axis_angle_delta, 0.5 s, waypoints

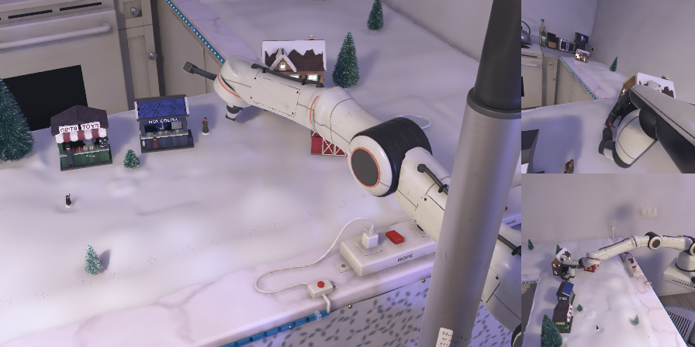R 690 714 31, 29 32 -90, 96 -9 28, 0, tips 24 52 154, 26 77 156, 9 64 92, -15 60 81, -31 59 74. Camera -581 173 824, 76 29 -58, 36 -93 0

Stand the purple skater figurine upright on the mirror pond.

position: -4.2 -4.8 7.2; rotation: 0.44 -0.80 0.42 0.1; gripper: 0.0; thumb: 0.1 0.4 -0.2; index: 0.1 -0.3 -0.2; middle: 0.0 0.0 0.0; ring: 0.0 0.0 0.0; little: 0.1 -0.1 0.0
